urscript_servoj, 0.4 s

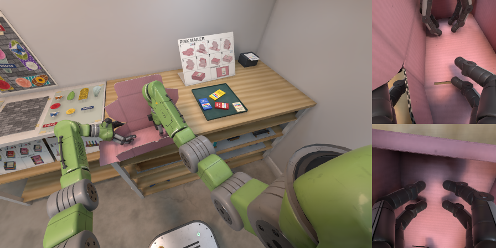R joints -15 26 44 37 129 136 -48, 609 -60 837, 1 0 -100, -98 -20 -1, 25, tips 18 -20 146, 18 21 146, -18 21 146, -18 -20 146. L joints 12 25 33 38 99 -119 31, 631 94 856, 10 -85 -52, -99 -2 -17, 63, tips 18 39 146, 18 -40 147, -18 -39 146, -18 38 146. Torso joints 621. Base. Head -19 50. Camera 100 -24 1464, 61 -21 -76, -32 -95 0
servoj([-0.2537, 0.4556, 0.7617, 0.6541, 2.2483, 2.3766, -0.8405]) # right
rq_move(204) # right
set_thumb([0.018, -0.020, 0.146]) # right
set_index([0.018, 0.021, 0.146]) # right
set_middle([-0.018, 0.021, 0.146]) # right
set_ring([-0.018, -0.020, 0.146]) # right
servoj([0.2035, 0.4280, 0.5791, 0.6568, 1.7339, -2.0849, 0.5455]) # left
rq_move(127) # left
set_thumb([0.018, 0.039, 0.146]) # left
set_index([0.018, -0.040, 0.147]) # left
set_middle([-0.018, -0.039, 0.146]) # left
set_ring([-0.018, 0.038, 0.146]) # left
set_torso([0.621])
set_base([0.000, 0.000, 0.0000])
set_head([-0.3293, 0.8694])

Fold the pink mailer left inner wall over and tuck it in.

servoj([-0.2521, 0.4650, 0.7293, 0.6528, 2.2690, 2.3491, -0.8288]) # right
rq_move(198) # right
set_thumb([0.018, -0.024, 0.147]) # right
set_index([0.018, 0.020, 0.147]) # right
set_middle([-0.018, 0.021, 0.147]) # right
set_ring([-0.018, -0.023, 0.147]) # right
servoj([0.2443, 0.3120, 0.6994, 0.8089, 1.5777, -2.0756, 0.5718]) # left
rq_move(73) # left
set_thumb([0.018, 0.052, 0.146]) # left
set_index([0.018, -0.054, 0.147]) # left
set_middle([-0.018, -0.051, 0.147]) # left
set_ring([-0.018, 0.065, 0.145]) # left
set_torso([0.620])
set_base([0.000, 0.000, 0.0003])
set_head([-0.3277, 0.8691])
